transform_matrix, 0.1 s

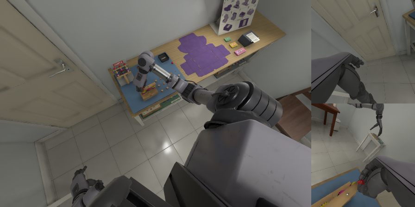R 447 -301 990, 0 0 -100, 0 100 0, 11, tips 14 33 124, 21 59 125, 5 59 125, -12 43 56, -28 40 52. L 390 290 1015, 0 0 -100, -100 0 0, 96, tips 15 12 123, 26 -105 124, 5 -106 125, -16 -106 122, -40 -102 103. Base. Camera 187 -45 1710, 16 -27 -95, -86 -51 0
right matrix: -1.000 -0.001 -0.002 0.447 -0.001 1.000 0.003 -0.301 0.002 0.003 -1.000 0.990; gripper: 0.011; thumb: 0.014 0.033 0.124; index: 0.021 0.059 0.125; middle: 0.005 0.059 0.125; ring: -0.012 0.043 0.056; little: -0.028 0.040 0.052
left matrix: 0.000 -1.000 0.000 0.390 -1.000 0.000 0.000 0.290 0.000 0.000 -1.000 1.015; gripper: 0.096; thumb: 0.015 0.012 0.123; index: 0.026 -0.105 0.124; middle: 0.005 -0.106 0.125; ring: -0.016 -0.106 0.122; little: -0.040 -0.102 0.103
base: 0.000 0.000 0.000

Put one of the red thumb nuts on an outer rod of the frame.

right matrix: -1.000 -0.001 -0.001 0.446 -0.001 1.000 0.003 -0.301 0.001 0.003 -1.000 0.988; gripper: 0.000; thumb: 0.016 0.047 0.120; index: 0.021 0.053 0.123; middle: 0.005 0.051 0.122; ring: -0.012 0.042 0.056; little: -0.027 0.039 0.051
